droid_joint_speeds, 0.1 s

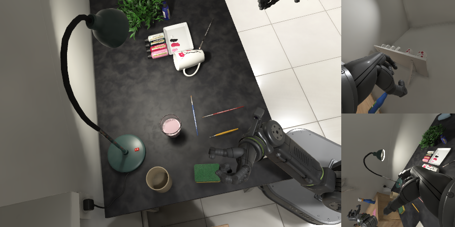R joints 23 32 -12 123 -101 59 -97, 477 -69 1175, -12 99 -1, 93 11 -35, 81, tips 13 -10 103, 18 89 104, 3 90 105, -11 90 102, -24 88 86. L joints -5 9 10 130 83 61 -41, 394 438 1205, 73 62 29, 67 -57 -48, 21, tips 14 -16 91, 14 -62 91, 5 -37 62, -8 -34 56, -18 -33 50. Torso joints 794. Camera 341 535 1735, 33 -26 -91, -82 -56 -14

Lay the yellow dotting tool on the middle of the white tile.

[0.00, 0.00, 0.00, 0.00, 0.00, 0.00, 0.00, 0.00, 0.000, 0.000, 0.000, 0.000, 0.000, 0.000, 0.000, 0.000, 0.000, 0.000, 0.000, 0.000, 0.000, 0.000, 0.000, -0.48, 0.42, -0.23, -0.45, -0.87, 0.09, 0.42, 0.78, -0.003, 0.018, 0.001, 0.000, 0.000, 0.000, 0.000, 0.000, 0.000, 0.000, 0.000, 0.000, 0.000, 0.000, 0.000, 0.000]
